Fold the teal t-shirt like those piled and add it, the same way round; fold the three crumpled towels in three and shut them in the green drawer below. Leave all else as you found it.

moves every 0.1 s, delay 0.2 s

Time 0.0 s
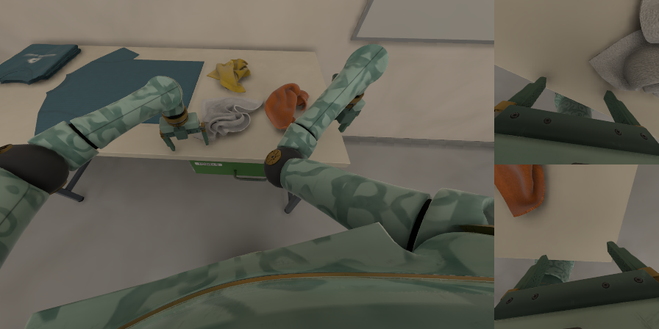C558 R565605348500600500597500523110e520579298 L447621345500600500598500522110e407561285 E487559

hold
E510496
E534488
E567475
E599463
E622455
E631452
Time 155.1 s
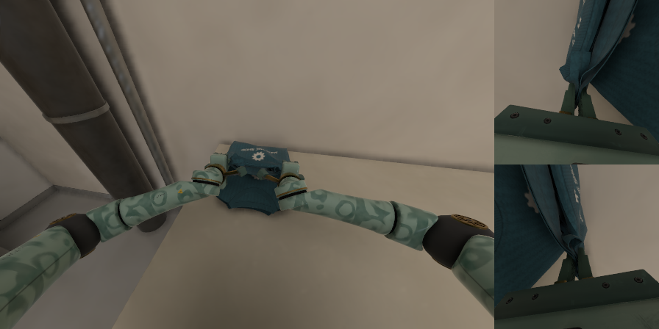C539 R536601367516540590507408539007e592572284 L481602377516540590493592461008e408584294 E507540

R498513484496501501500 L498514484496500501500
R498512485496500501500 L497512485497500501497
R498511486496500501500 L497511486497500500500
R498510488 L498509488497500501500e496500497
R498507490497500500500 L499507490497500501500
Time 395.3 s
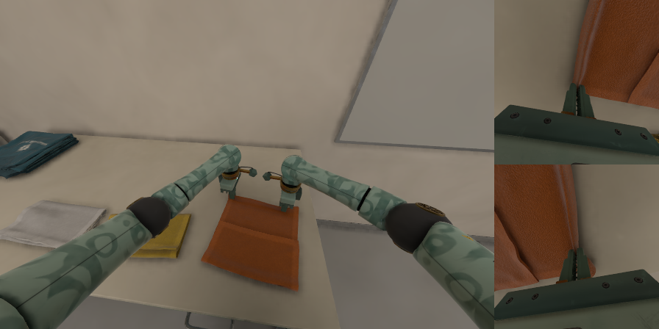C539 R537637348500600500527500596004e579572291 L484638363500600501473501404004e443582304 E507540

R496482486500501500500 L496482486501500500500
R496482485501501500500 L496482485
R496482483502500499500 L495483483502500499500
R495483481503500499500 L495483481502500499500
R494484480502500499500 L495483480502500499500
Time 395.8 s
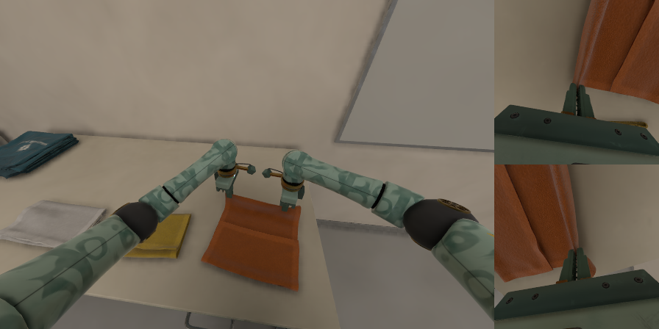C539 R535629343500600502528498596004e586568290 L483630357500600502473502404004e436585302 E507540

R495485479502500499500 L494485479502500499500
R494487479502500499500 L494488478502500500500
R494489479502500499500 L494490478502500500500
R494492478502500500500 L495493478502500499500
R495496478503500500500 L495496478502500499500
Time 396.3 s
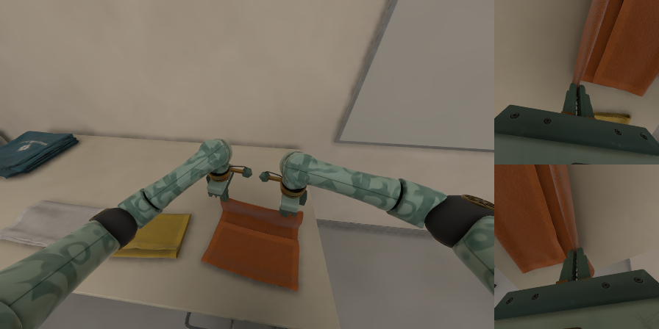C539 R532620331502600507527493596004e592564289 L479621345502600508473508404004e424586299 E507540

R495500479503500499500 L494500478503500499500e485506489
R494502479503499499500 L494503479503500499500e486509486
R493505478504500499500 L494506478503500499500e486510485
R494508477504500498500 L494508478504500499500
R494510478504500498500 L494510478504500499500
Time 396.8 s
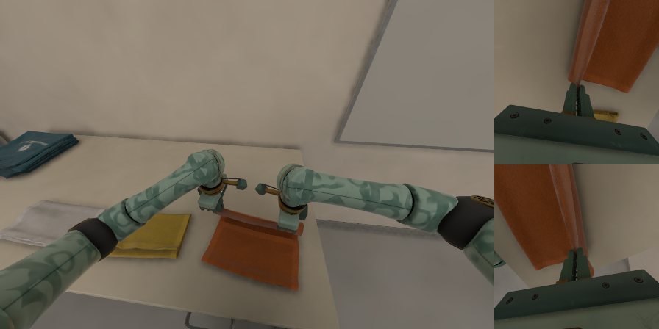C539 R528619320503599513527487595004e595563288 L476620334504599513474514404004e415589294 E507540

R494510479504500499500 L495511479504500499500
R495511480504500499500 L495512480504500499500
R495512481503500499500 L495513481503500499500
R495514482502500499500 L495514483502500500500
R496515484502500499500 L496515485502500500500
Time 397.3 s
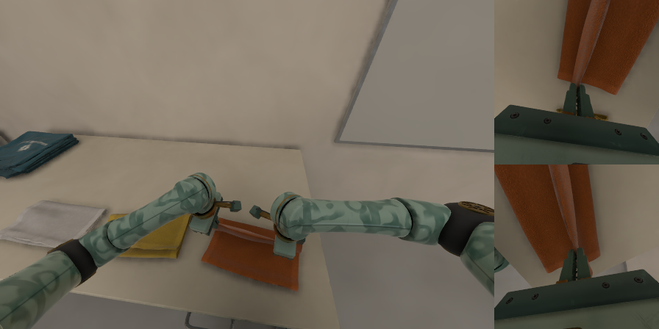C539 R525625308506598520527479594004e594566287 L473626323506598520474521406004e407595285 E507540

R497514487 L497515487e495511481
R497514488501500500500 L497514488502500499500
R497513491 L498512491
R498511493502500500500 L498511493
R499508495 L499509495501500500500
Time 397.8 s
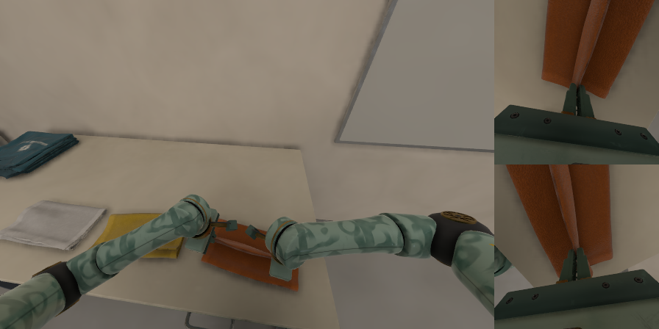C539 R523633301506597522526477594004e592572286 L471634315507597523474524406004e404600275 E507540

R499506496 L499507496
R499503498
R500501499
hold
hold
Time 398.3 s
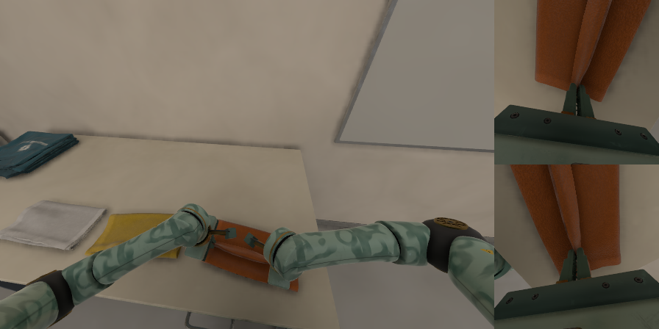C539 R523637299506597524527475593004e591576285 L471638313507597524474525407004e403601271 E507540

R500499500498500500540 L500499499498500501540
R500498500495500501540 L500499499495500502540
R500498500492500502540 L500498500492500502540
R500497501489499503520 L500498501489500503516
R500497502488499503500 L501497502487500504500
R501497503487500503500 L501496503486500504500
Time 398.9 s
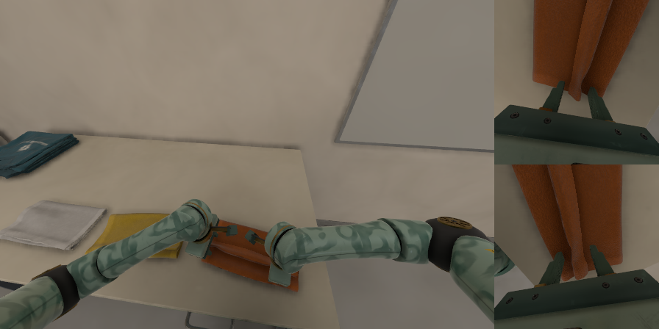C539 R523637299505598517527483595049e592575285 L470638313505598517474517405058e404600274 E507540

R502497505485500504500 L501496505486500504500
R502496507484500504500 L502496507485500504500
R502496507485500504500 L502496506485500504500
R501497505486500504500 L502497505485500503500
R501499503488500504500 L501499503487500503500
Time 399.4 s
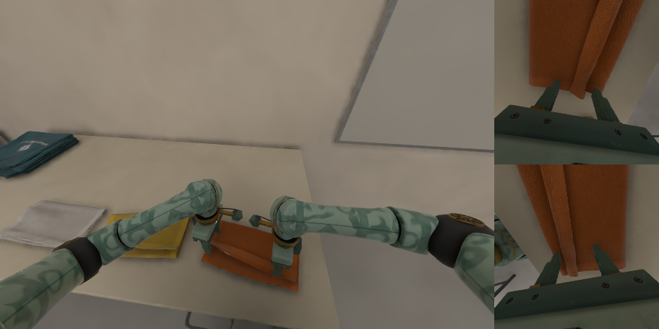C539 R523635301498599490527510596060e593572285 L471636316497600491473490404060e410594287 E507540

R500501501490500503500 L500500501490500503500
R500502500492500502500 L501501500493500502500
R500502499495500501500 L500502499495500501500
R500501499498500501500
hold
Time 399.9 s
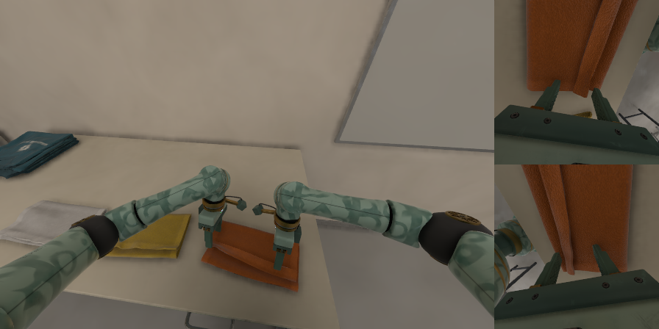C539 R524635303492595469525532591060e591572286 L472636317491595469475468409060e415588295 E507540

L500499500
hold
hold
R499500498 L500500498
R499500497 L500500497499500500500
R499500496499500500500 L499500496498500500500
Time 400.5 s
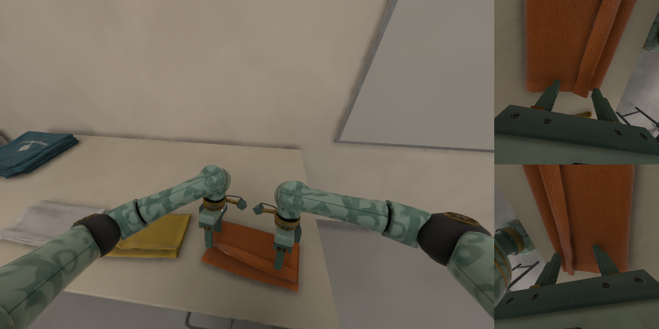C539 R524635303491594467525534591060e591573286 L472636317491594467475466409060e416587296 E507540

R499501495 L498500496498500501500
R498501493498501500500 L498501495498499501500
R498500492 L498500493498499500500
R498500491498500501500 L498500491498500500500
R498500490498500501500e501506497 L498500491
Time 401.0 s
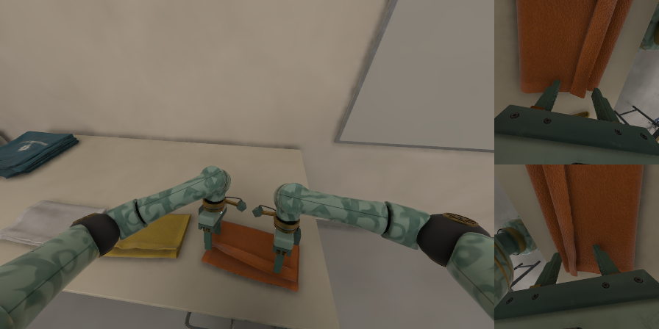C539 R523636300491593465525536590060e591573286 L471637315490593464476463410060e415587296 E507540

R497500489 L498499490
R497499489499500500500 L498499490
R497499489 L497499490
R497499489 L497498489
R497499489 L498496490
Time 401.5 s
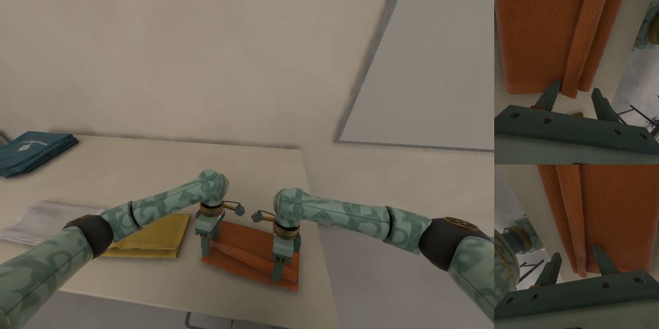C539 R522636296490592463525538589060e592575284 L470636311490592463475462411060e412587295 E507540

R497498489 L498495491501500500500
R498496489501500500500 L498494492502500500500
R498495490 L498493492502500499500
R498494491502500500500 L498494493503500499500
R498494492503500499500 L497496492503500499500
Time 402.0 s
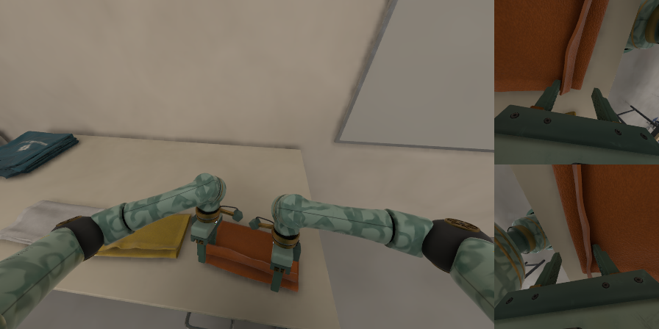C539 R520635290490592463525539589060e593575284 L468635306490593464476463410060e409586293 E507540

R497495491504500499500 L497498491503500499500
R497497491504500499500 L498500491503500500500
R497499490503500499500 L498502490502500500500e496505493
R498501490502500499500 L498502490502500500500e495506491
R497502489502500500500 L497501489
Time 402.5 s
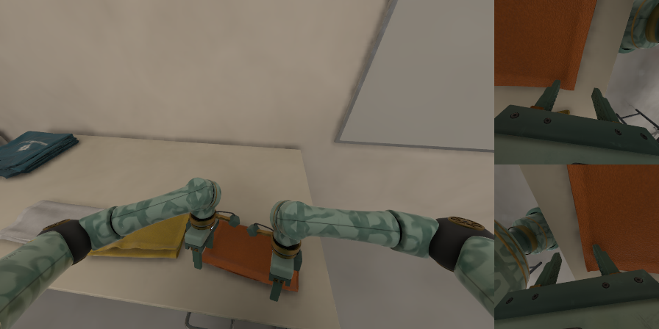C539 R519632285491594468526533591060e593574284 L467633302492595469475468408060e405586291 E507540

R497501489502500500500 L497501489501500499500
R497500489502500499500 L498501491501500499500
R498500491 L498500493502500500500
R499498495501500500500 L498498497
R500496498501500500500 L498496499
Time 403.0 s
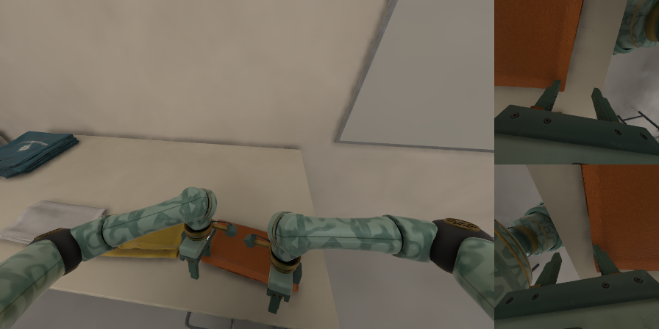C539 R517633279492596473526528592060e593575284 L466634296493596473475472408060e402588287 E507540

R501494500 L498494500501500499500
R501492500501500499500 L498492500
R501490501 L499490500
R502489501501500500500 L499489501
R502489501 L499489501501500500500
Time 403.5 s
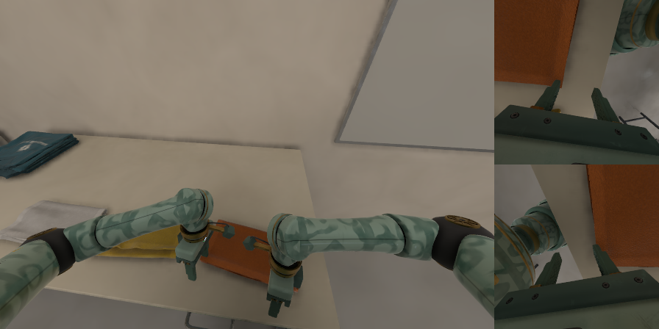C539 R517631278493596474526527593060e593573285 L465632295493597475475474407060e400587287 E507540

R502489500 L499490500
R502490501 L499490500
R502491501 L499492500
R502493500501500500500 L500493500
R501495500 L500495500
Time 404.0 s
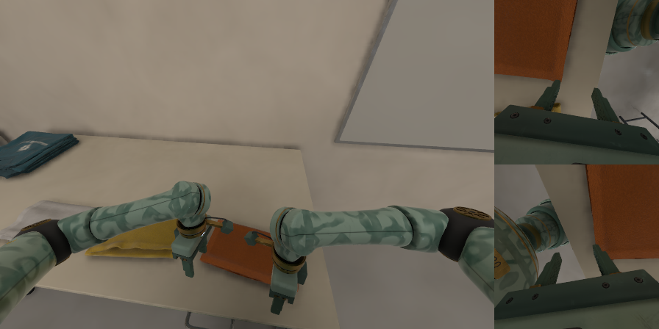C539 R518625279493597476527525593060e594569286 L464626295494597476474475407060e399582290 E507540

L500497500
R500499500
hold
hold
B499500500
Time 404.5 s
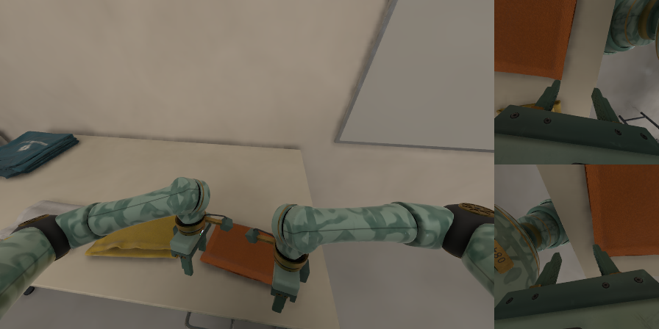C539 R518623279493597476527525593060e594567287 L464624296494597476474475407060e398581291 E507540

B493498500
B481494500
L500499498501500500500 B468489499
L501498496 B457486499
B449483499
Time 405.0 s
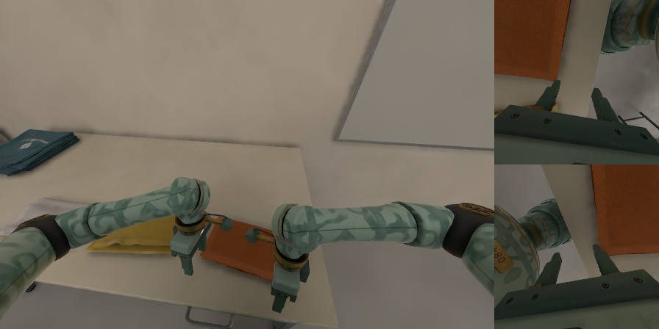C540 R519623278493597476527525593060e595567285 L464624295494597475474475407060e399581290 E507540

B444481499
B442481499
B444482499
B450483499
B458486500
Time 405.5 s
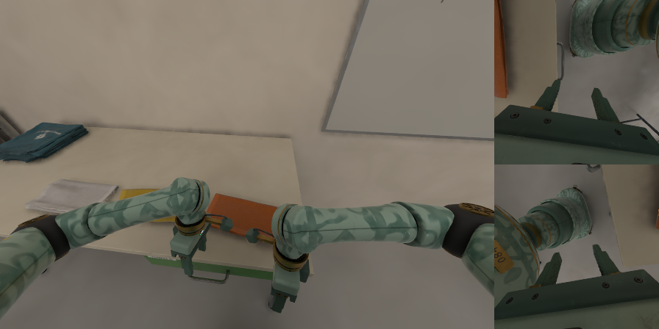C539 R518623279493597476527525593060e594567290 L464624296494597476474475406060e397581294 E507540

B469490500
B482494500
hold
hold
hold
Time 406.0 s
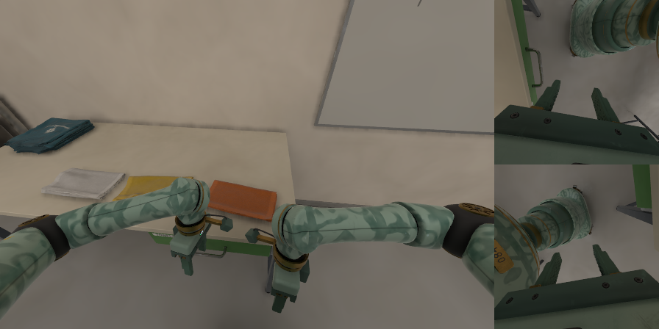C539 R518623279493597477527524593060e594567288 L464624296494597477474476406060e398581292 E507540

hold
hold
hold
hold
R500499502500501500503 L499502500502500500492
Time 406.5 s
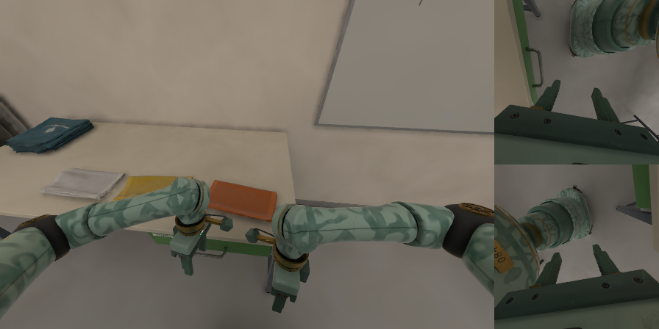C539 R518623279493597476527525593060e594567287 L464624296494597476474476406060e398581291 E507540

R500498503501502499500 L499504499504499499500
R501498505502503499500 L498506498505499499492
R501497507502504499500 L497508499506499499500
R501496509502506499500 L498510499508499498496
R500496511502507498500 L497511499510499498500
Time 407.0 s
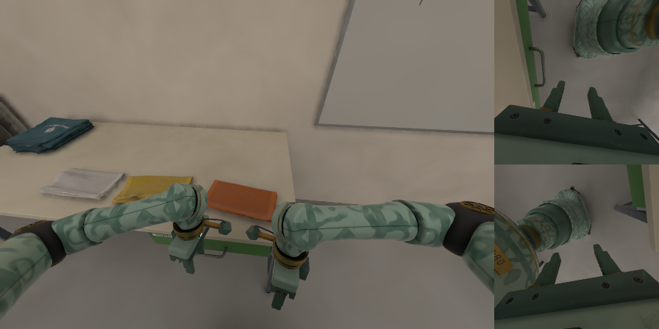C539 R519622281493597478530523593063e595566287 L464626296495598482475481405044e397582289 E507540

R500496512503507498500 L496513499512498498500
R501495513504507498500 L496515500513498498500
R502495515504509498500 L496516501515498497500
R502495517504510497500 L496517501516498497500e491517465
R501495518504510497500 L495517501517497497500
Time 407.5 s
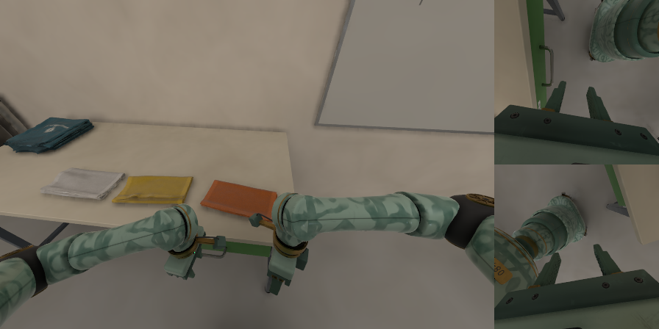C539 R519620287494598484541518589063e594563288 L462632295499600500478500403040e393589279 E507540

R501495519505510497500 L495517502517497497500
R501496519505511498500 L496516503517498497500
R502496519504511498500 L496515503518498497500
R502497519504510497500 L496515504518497497500
R501498519504510497500 L496514504517497497500
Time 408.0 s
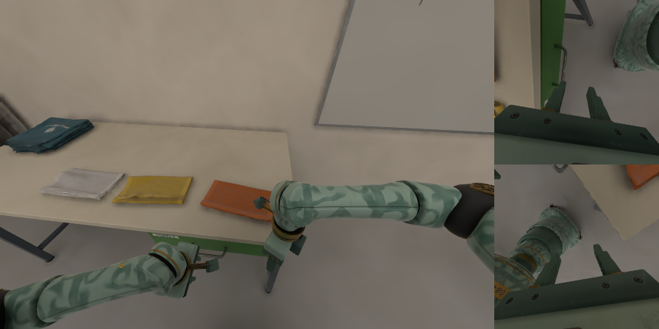C539 R520618297496600493559508580063e593558290 L460642297504595530483530406040e388595262 E507540

R501499518504511498500 L496514504516498497500
R501500518503512498500e497500502 L497514503514499497500
R501500519501513499500 L497513503512500498500
R501499519500513500500 L497513504510500499500
R501499520501514500500 L497514505509500499500
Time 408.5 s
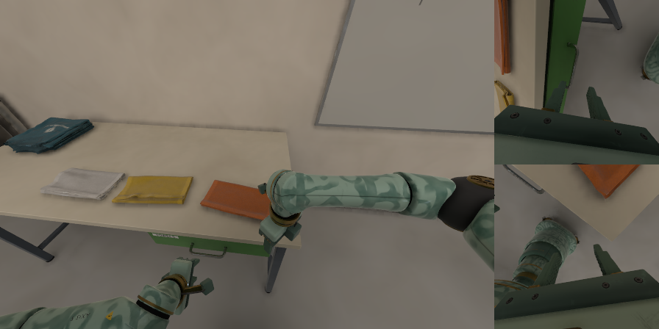C539 R521617307500600500574500567063e591555292 L458649299507582557489558419040e384594252 E507540

R501500519501514500500 L497514505509500499500
R501500519500513500500 L497513506509500499500
R501500520500513500500 L498512507509500499500
R501500520500514500500 L498512508509500498500
R500500519500514500500 L498512508509500498500
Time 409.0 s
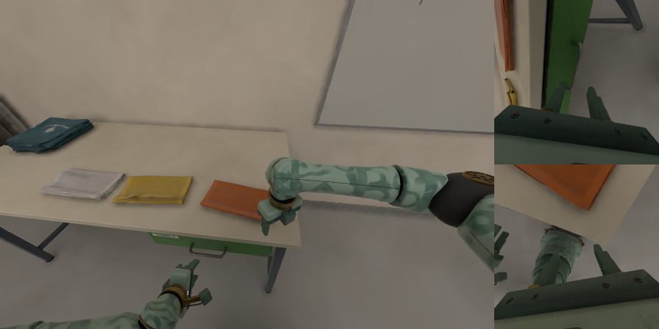C539 R522617319500600500590500543063e589554293 L456658302509569572491573432040e384595249 E507540

R500499519500513500500 L498511508509500499500
R501499519501513500500 L499510509509500499500
R501500519501514500500 L499509509509500499500
R501500518500514500500 L499509509509500499500
R500499517500513500500 L500508509508500499500
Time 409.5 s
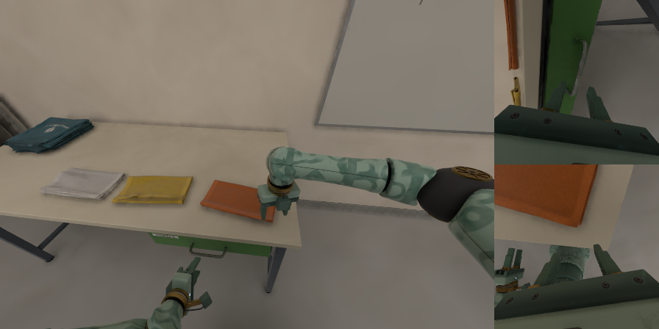C539 R522617329500600500598500519063e585553295 L455664307511555583493583445040e387598247 E507540

R500500516500512500500 L501507509506500499500
R501501516500510500500 L501507509504500500500
R501502516501509500500 L501507510
R500502515501508500500 L501507511
R501503514500508500500 L501506511
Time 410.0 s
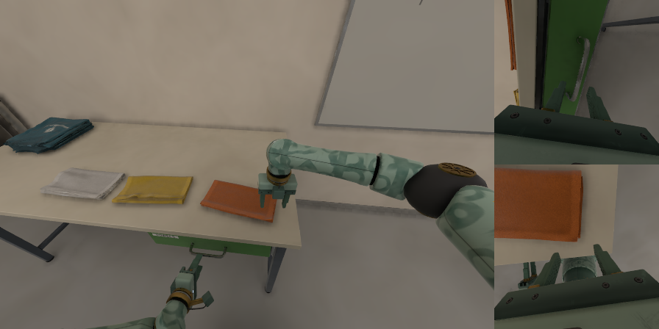C539 R522617339500600499600500496063e581552296 L456668312511545588494589455040e391602247 E507540

R501504512500508500500 L501505511
R500504511501507500500 L502505510
R500503510501506500500 L502504510
R500502508500505500500 L501503509
R500502506500504500500 L501502508e502499508
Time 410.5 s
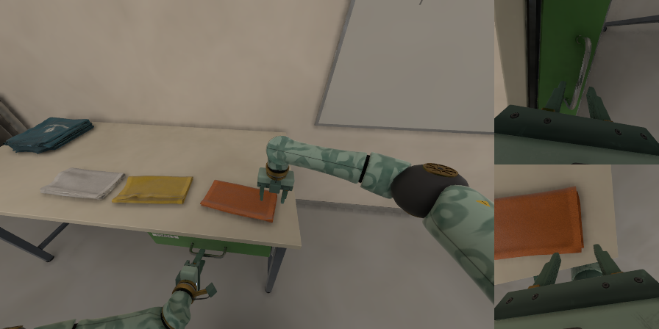C539 R523619346500600500598500482063e576553297 L457672318511545588494589455040e395604250 E507540

R500502505500504500500 L500501506
R500502504500503500500 L501501505
R500501503501502500500 L501501503
L500500502
R501500500
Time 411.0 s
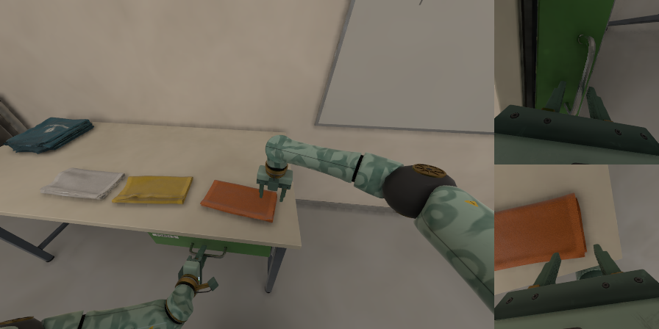C539 R523621349500600500597500475063e573554298 L457673322512545588494589455040e396604253 E507540

hold
hold
L500501499500500500492
L500503498
L500502498500500500492
L500500499500500500492
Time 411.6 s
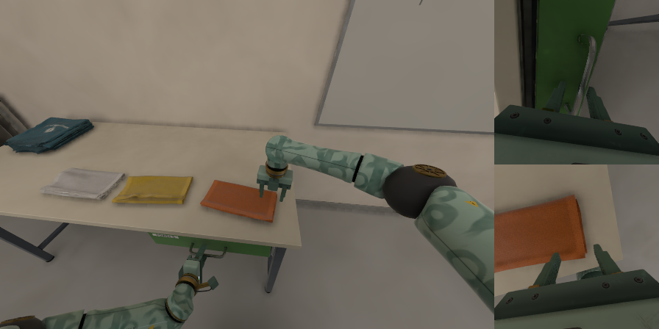C539 R523621349500600500597500474063e573554298 L457673322511545588494589455035e397605253 E507540

L500499500500500500492
L500500500500500500492
L500500500500500500492
L500499500500500500493
L500497501501500500495
